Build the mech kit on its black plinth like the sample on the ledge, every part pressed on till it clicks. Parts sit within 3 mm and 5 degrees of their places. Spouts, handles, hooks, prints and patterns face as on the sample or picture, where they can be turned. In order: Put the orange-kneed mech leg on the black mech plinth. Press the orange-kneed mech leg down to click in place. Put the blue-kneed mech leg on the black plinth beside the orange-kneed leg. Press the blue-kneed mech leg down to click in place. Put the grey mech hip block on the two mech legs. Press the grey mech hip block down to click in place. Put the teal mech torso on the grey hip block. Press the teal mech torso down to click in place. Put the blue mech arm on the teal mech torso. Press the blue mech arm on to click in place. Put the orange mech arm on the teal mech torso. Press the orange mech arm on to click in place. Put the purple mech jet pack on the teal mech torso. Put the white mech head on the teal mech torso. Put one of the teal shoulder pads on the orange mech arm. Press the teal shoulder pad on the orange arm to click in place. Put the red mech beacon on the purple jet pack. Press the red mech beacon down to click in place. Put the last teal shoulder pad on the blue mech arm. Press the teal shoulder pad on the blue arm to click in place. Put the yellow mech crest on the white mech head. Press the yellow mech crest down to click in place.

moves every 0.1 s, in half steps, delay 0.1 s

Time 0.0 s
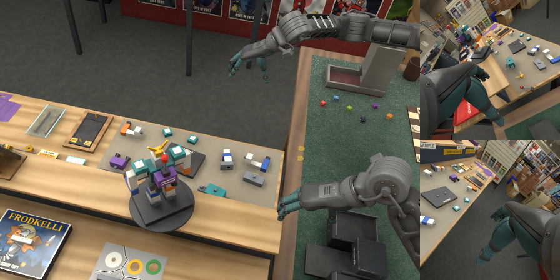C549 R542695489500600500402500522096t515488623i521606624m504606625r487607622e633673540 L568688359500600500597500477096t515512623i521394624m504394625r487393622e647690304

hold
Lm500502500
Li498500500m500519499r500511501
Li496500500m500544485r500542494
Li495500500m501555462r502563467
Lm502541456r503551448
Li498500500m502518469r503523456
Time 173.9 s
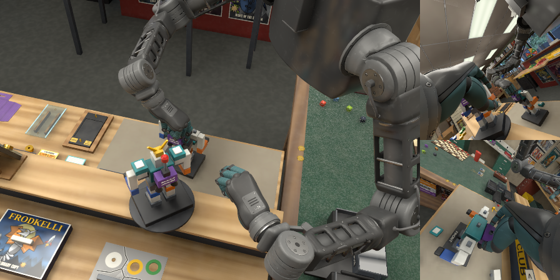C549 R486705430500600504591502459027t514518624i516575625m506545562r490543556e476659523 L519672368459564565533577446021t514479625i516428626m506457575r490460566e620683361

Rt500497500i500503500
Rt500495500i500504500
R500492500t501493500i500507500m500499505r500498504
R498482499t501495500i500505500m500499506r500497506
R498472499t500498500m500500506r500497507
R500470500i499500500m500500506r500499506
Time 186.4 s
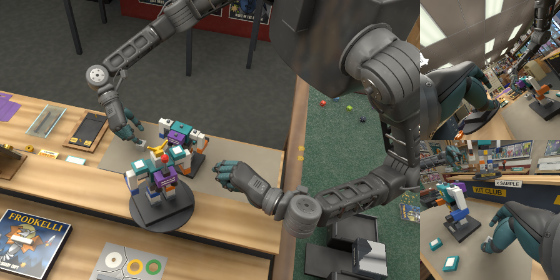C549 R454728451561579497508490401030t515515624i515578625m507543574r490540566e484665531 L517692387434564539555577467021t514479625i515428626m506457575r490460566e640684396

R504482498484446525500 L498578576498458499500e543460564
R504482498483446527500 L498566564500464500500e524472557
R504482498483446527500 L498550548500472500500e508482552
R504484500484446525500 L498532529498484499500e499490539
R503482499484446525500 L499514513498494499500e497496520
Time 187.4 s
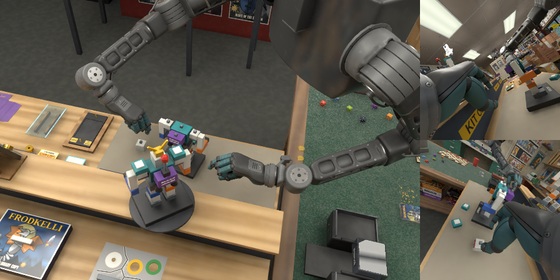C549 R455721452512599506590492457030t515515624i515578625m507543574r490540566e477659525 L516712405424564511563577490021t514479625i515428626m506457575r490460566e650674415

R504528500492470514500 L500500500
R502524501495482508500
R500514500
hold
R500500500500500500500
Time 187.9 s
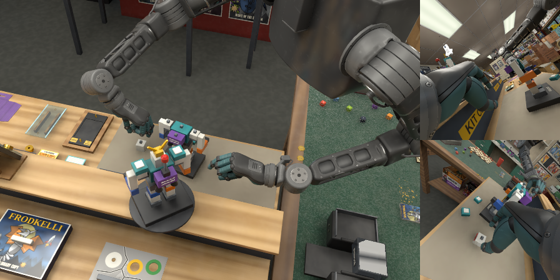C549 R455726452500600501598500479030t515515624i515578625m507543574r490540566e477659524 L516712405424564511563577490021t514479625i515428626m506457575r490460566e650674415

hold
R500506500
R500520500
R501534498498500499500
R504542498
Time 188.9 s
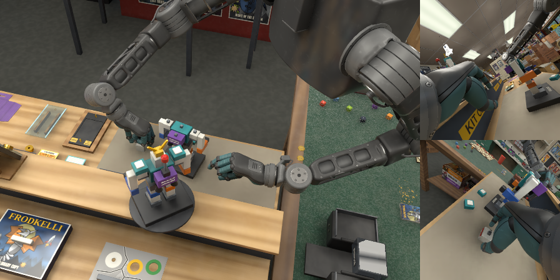C549 R455738451501600500598499479030t515515624i515578625m507543574r490540566e479663520 L516712405424564511563577490021t514479625i515428626m506457575r490460566e650674415

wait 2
R500500500
hold
Rt500505500i500495500
hold
Rt500505500i500495500
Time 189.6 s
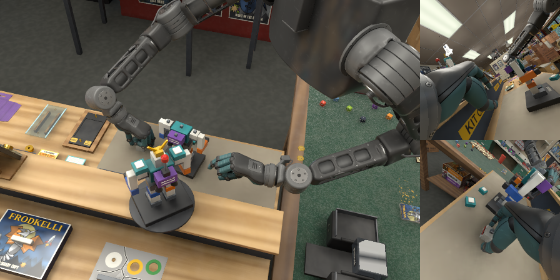C549 R455741451501600500598499479029t515516624i515577625m507543574r490540566e479664519 L516712405424564511563577490021t514479625i515428626m506457575r490460566e650674415

Rt500504500i500495500
Rt500504500i500495500
Rt500504500i500495500
Rt500504500i500495500
Rt500504500i500495500
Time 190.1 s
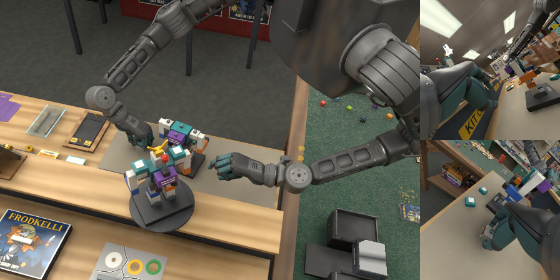C549 R455741451501600500598499479018t515523624i515569625m507543574r490540566e479664519 L516712405424564511563577490021t514479625i515428626m506457575r490460566e650674415

Rt500504500i501494500
Rt500501500i500498500
Rt500507498i501493498m500500499r500500499
Rt501513496i502487495m500500497r500500497
Rt502518495i503483494
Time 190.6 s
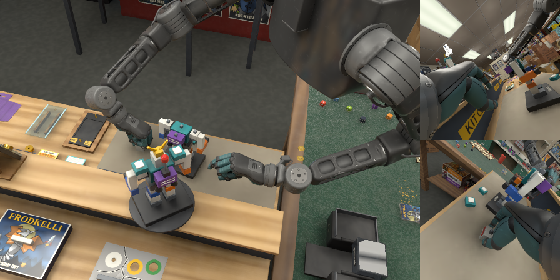C549 R455741451501600500598499479013t515526624i515565626m507544574r490540565e479664519 L516712405424564511563577490021t514479625i516428626m506457575r490460566e650674415

Rm500500497r500500497
Rm500500497r500500497
Rm500500497
Rm500500497r500500497
hold
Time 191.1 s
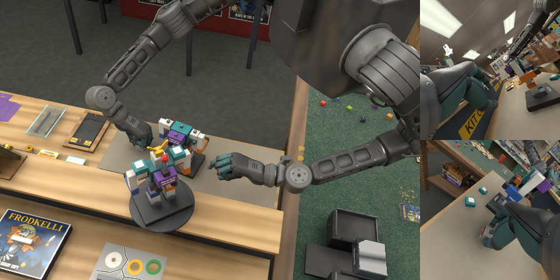C549 R455741451501600500598499479012t515527624i516564625m507544569r490540561e479664519 L516712405424564511563577490021t514479625i516428626m506457575r490460566e650674415

Rm500500497r500501497
R500494500
R500482500m500500497r500501498
R500462493
R501440479m500501498r500501499
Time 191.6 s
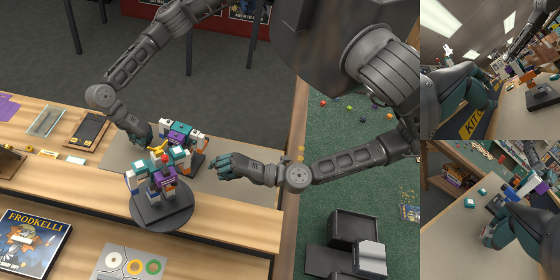C549 R455738451501600500598499479012t515527624i516564625m507544565r490541557e479663520 L516712405424564511563577490021t514479625i515428626m506457575r490460566e650674415

R503422457500502500500
R504412432500504500500e478476470
R511408415498506499500
R514408410498508499500
R523410413501508498500
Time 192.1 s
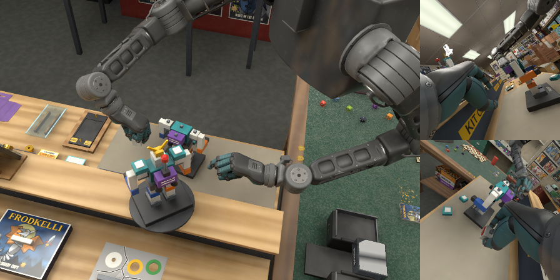C549 R456717436500600500597499476013t515527624i516564625m507545563r490542556e475659516 L516712405424564511563577490021t514479625i515428626m506457575r490460566e650674415

R531406420501508498500
R547406440500510500500
R567410468500512500500
R583424507500510500500e499496544
R593446544498510499500e504500573
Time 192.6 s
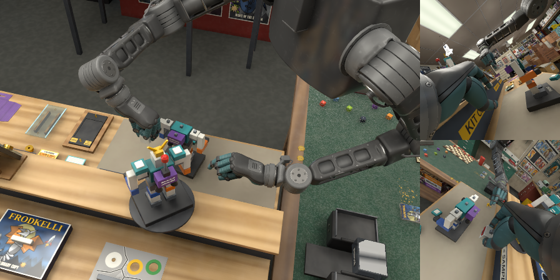C549 R469693421500600500595500468013t515527624i516564625m507545563r490542556e472655507 L516712405424564511563577490021t514479625i515428626m506457575r490460566e650674415

R590474568500510500500
R581498574501508498500
R561518561499506497500
R539532540499504497500
R518532521
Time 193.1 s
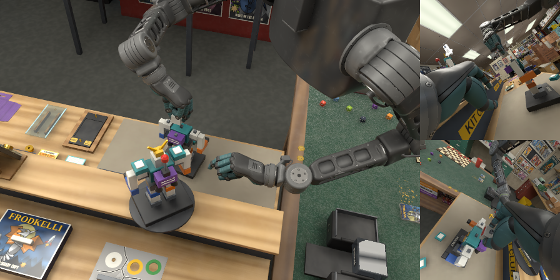C549 R489690436500600500592500461013t515527624i516564625m507545563r490542556e476656528 L516712405424564512563577490021t514479625i515428626m506457575r490460566e650674415

hold
hold
hold
R500500500
R500500500500502500500t503517495m500500499r500501499
R502502501501506506500
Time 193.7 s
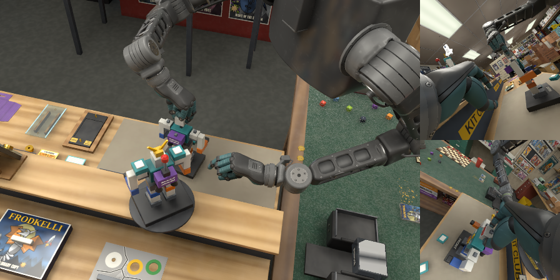C549 R490693438501600500592499461013t515527624i516564625m507545563r490542556e477657531 L516712405424564511563577490021t514479625i515428626m506457575r490460566e650674415

R502506501501508510500
R502510501
R500512500
R500510500
R500508500
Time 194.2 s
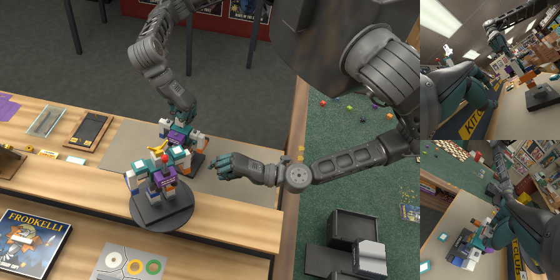C549 R490695438496600500590503457013t517527624i516564625m507545563r490543555e478657532 L516712405424564511563577490021t514479625i515428626m506457575r490460566e650674415

hold
hold
hold
R501500498498496499500
R499500497497494498500
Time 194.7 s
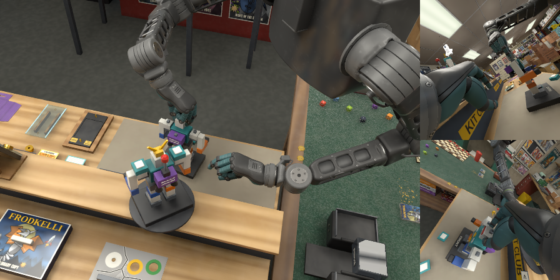C549 R490696438496600500590503457013t517527624i516564625m507545563r490543555e478658532 L516712405424564511563577490021t514479625i515428626m506457575r490460566e650674415

R499502497498494499500
R500506500
R500508500
R500508500
R500510500
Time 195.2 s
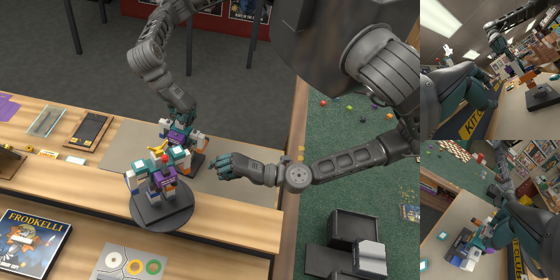C549 R490697438497600499592502460012t517527624i516564625m507545563r490543555e478658532 L516712405424564511563577490021t514479625i515428626m506457575r490460566e650674415

R502510501
R501510503
hold
hold
Rt501520494i503481494r500500501
R502510501t502530489i505471488m500500501
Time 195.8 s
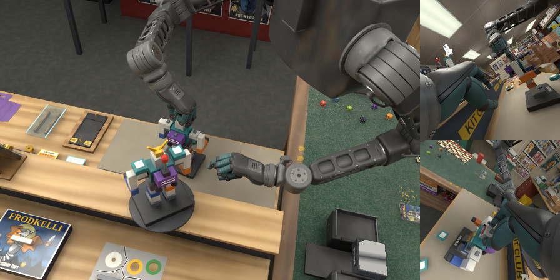C549 R490698438497600499592502460012t517527624i516564625m507545563r490543555e478658532 L516712405424564511563577490021t514479625i516428626m506457575r490460566e650674416

R502512501502500501500t502532488i505470487
R503514502501500503500t502532487i505469486
R503518502502500504500
R502520504502500504500
R502520504502500504500
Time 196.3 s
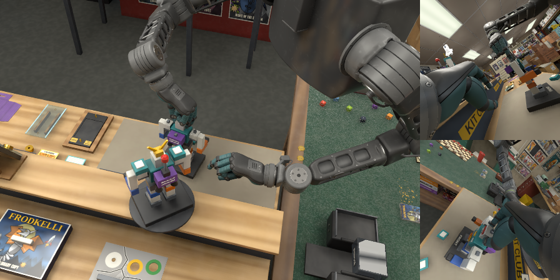C549 R490698438495600499592504460011t516528624i517564625m507545563r490543556e479659532 L516712405424564511563577490021t514479625i516428626m506457575r490460566e650674415

R504522505
hold
R502516504502500501500
hold
hold
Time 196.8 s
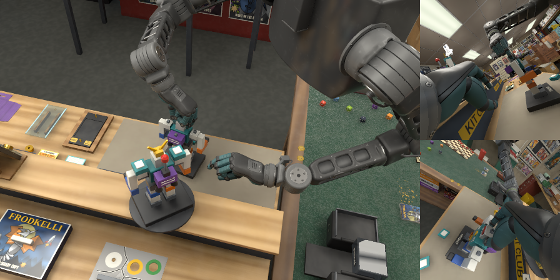C549 R490699438493600500592506460011t516528624i517564625m507545563r490543556e479659532 L516712405424564511563577490021t514479625i516428626m506457575r490460566e650674416

R501514503501500498500t503530489i504470487m500500499r500500499
R501512503t502528490i503472488
R501510503499500497500t502526491i503474490
R500508500500500496500t503525492i504475491
R500506500500500496500t502524492i502476491
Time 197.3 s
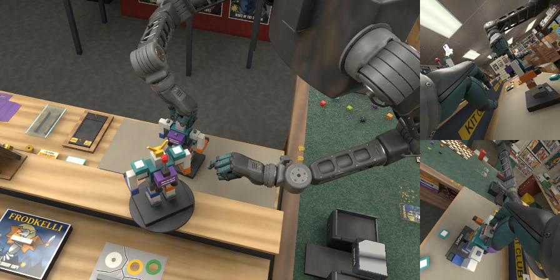C549 R490699438494600499592505461012t515528624i517564625m507545563r490543555e479659532 L516712405424564511563577490021t514479625i515428626m506457575r490460566e650674415

R500504500499500497500t502523493i501477491
hold
Rt502523493i502478492
hold
hold
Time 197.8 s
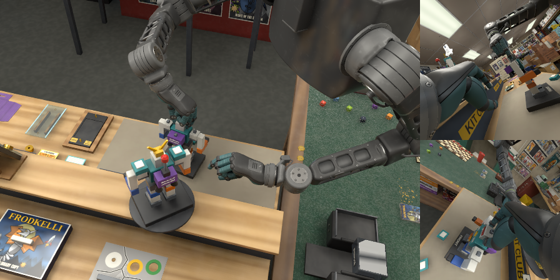C549 R490699438496600499592503460012t515527624i516564625m507545563r490543555e479659532 L516712405424564511563577490021t514479625i515428626m506457575r490460566e650674415

R500504500500506500500t503527490i504476490
R498504499500510500500t503530489i505473488
R498504499500510500500i505472488
Rt504530489
R500504500
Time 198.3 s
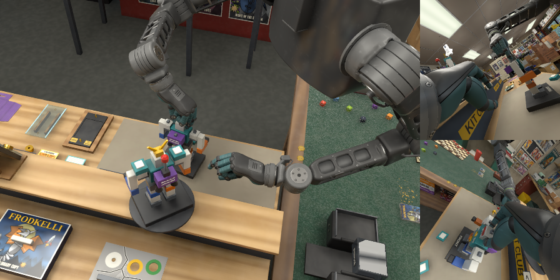C549 R490699438496600499590503456012t515527624i516563625m507545562r490543555e479659533 L516712405424564511563577490021t514479625i515428626m506457575r490460566e650674415

hold
Rt502523493i502478492
Rt501508498i500492498
R500502500t500499500i500501500
Rt500497500i500503500
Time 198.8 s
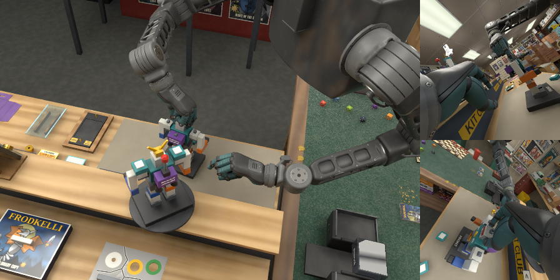C549 R490699438496600499589503455013t515526624i518564625m507545562r490543555e479659533 L516712405424564511563577490021t514479625i515428626m506457575r490460566e650674415

R497502501t500495500i500505500
R497492501t500492500i499509500m500499505r500498504
R499482502t500494500i498508500m500499506r500497506
R500472500t500498500i498504500m499501507r500498508
R500470500m499500506
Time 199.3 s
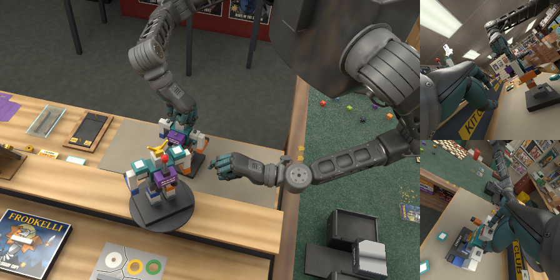C549 R490697438496600499589503455025t515518624i516574625m507544567r490541560e479658533 L516712405424564511563577490021t514479625i515428626m506457575r490460566e650674415

R501478498i499500500m500500505r500500504
Rm500499504
Rr500500502
hold
R500498500t500496500i500504500
R500488500
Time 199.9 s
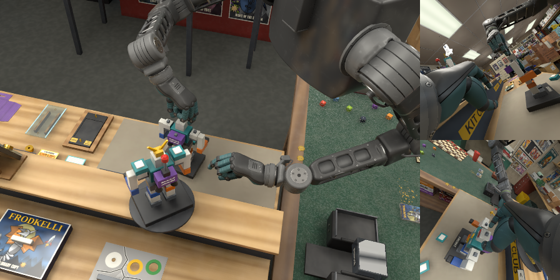C549 R490693438496600499589503455025t515519624i515574625m506543574r490540566e478657533 L516712405424564511563577490021t514479625i515428626m506457575r490460566e650674415

R501476503
R503458514501498498500
R508452529i500501500
R515490552499500497500
R521544572500498496500
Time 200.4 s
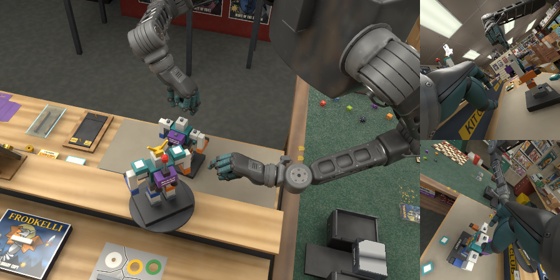C549 R491685442497600499590503456030t515515624i515578625m506543574r490541566e477655535 L516712405424564511563577490021t514479625i515428626m506457575r490460566e650674415

R523584573501498494500
R520600559
R515608547501500498500
R512608541501498498500e528504531
R510602532
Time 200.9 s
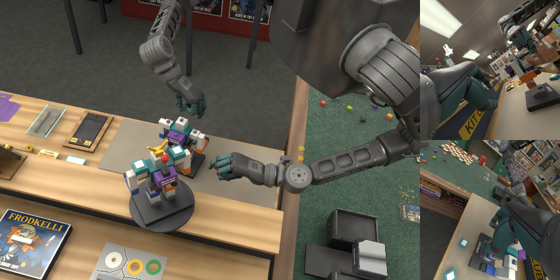C549 R496708458501600500590499457031t515515624i515579625m506543574r490541566e486655551 L516712405424564512563577490021t514479625i515428626m506457575r490460566e650674415

R506592525
R505574515501500498500
R503554507
R502528501
R500510500
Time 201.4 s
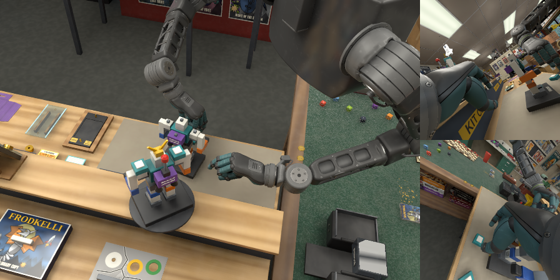C549 R498727462502600500590498457031t515515624i515579625m506543574r490541566e491658553 L516712405424564511563577490021t514479625i516428626m506457575r490460566e650674416

hold
hold
R501512498
R501526498
R501538498
R501540498497500501500
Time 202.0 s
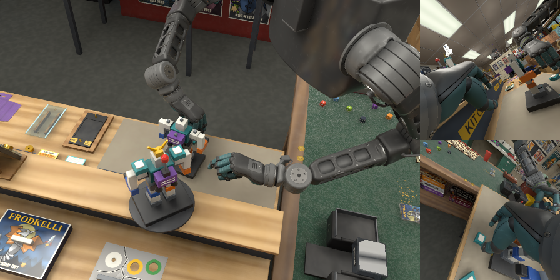C549 R498730462502600500590499457031t515515624i515579625m506543574r490541566e491659552 L516712405424564511563577490021t514479625i515428626m506457575r490460566e650674416

R501542498
R500540500
R500532500
R500522500
hold
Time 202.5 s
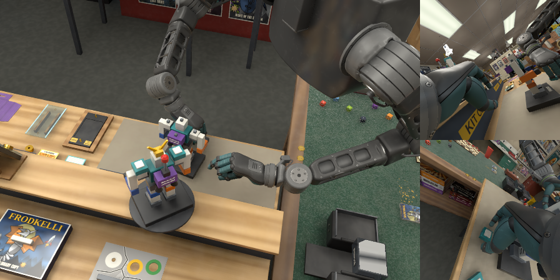C549 R498740462502600499590498457031t515515624i515579625m506543574r490541566e493663550 L516712405424564511563577490021t514479625i515428626m506457575r490460566e650674416

hold
R500500500
hold
Rt500505500i500495500
hold
Ri500495500
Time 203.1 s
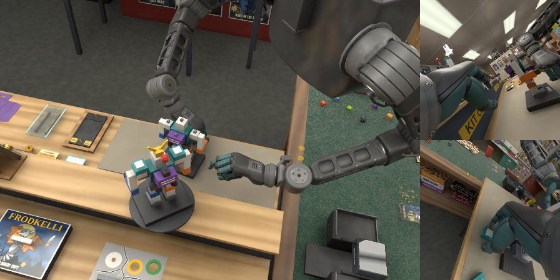C549 R498742462502600499590498457027t515517624i515576625m506543574r490541566e493664550 L516712405424564511563577490021t514479625i515428626m506457575r490460566e650674416

Rt500504500i500495500
Ri500495500
Rt500503500i500495500
Rt500503500i500495500
Rt500504500i500495500
